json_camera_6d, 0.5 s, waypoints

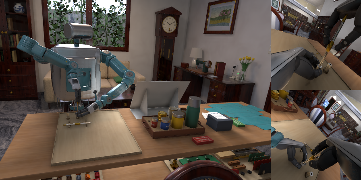R -381 62 1242, -6 96 28, 42 28 -86, 19, tips 15 30 124, 24 64 126, 7 64 125. L -382 158 1269, -93 38 0, -12 -28 95, 10, tips 16 -34 124, 24 -58 125, 7 -59 125. Base. Camera 1391, 6 -96 -28
{"right": {"position": [-0.381, 0.062, 1.242], "rotation": [0.906, -0.066, 0.418, 0.419, 0.278, -0.865], "gripper": 0.019, "thumb": [0.015, 0.030, 0.124], "index": [0.024, 0.064, 0.126], "middle": [0.007, 0.064, 0.125]}, "left": {"position": [-0.382, 0.158, 1.269], "rotation": [-0.362, -0.880, -0.306, -0.115, -0.284, 0.952], "gripper": 0.010, "thumb": [0.016, -0.034, 0.124], "index": [0.024, -0.058, 0.125], "middle": [0.007, -0.059, 0.125]}, "base": [0.000, 0.000, 0.000]}

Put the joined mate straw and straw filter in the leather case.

{"right": {"position": [-0.378, 0.062, 1.241], "rotation": [0.907, -0.065, 0.415, 0.416, 0.279, -0.866], "gripper": 0.008, "thumb": [0.015, 0.035, 0.124], "index": [0.023, 0.058, 0.126], "middle": [0.007, 0.059, 0.125]}, "left": {"position": [-0.382, 0.158, 1.269], "rotation": [-0.361, -0.881, -0.306, -0.115, -0.284, 0.952], "gripper": 0.000, "thumb": [0.017, -0.052, 0.117], "index": [0.023, -0.049, 0.122], "middle": [0.006, -0.050, 0.121]}, "base": [0.000, 0.000, 0.000]}
